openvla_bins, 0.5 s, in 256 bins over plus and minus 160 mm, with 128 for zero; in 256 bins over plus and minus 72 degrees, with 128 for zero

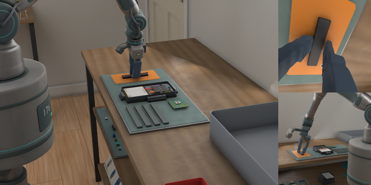R -22 -88 1954, -3 79 61, -25 -60 76, 25. Base. Camera 706, -4 -92 -39

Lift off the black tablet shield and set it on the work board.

133 112 112 128 136 133 157 128 128 128
